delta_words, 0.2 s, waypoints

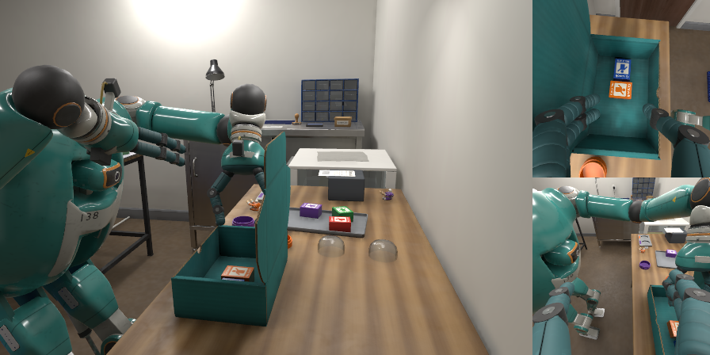R -225 119 648, 10 46 88, 99 -2 -10, 126, tips 0 -75 146, 12 74 147, -12 74 147. L -53 246 666, -7 89 -45, -99 0 16, 58, tips 0 38 146, 12 -37 147, -12 -37 146. Base. Camera 363, 0 24 97, 100 2 0

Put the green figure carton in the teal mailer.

R right 0 L right 7 up 2 away 52 ccw 3 open 1i500501500m500500500 B500500500
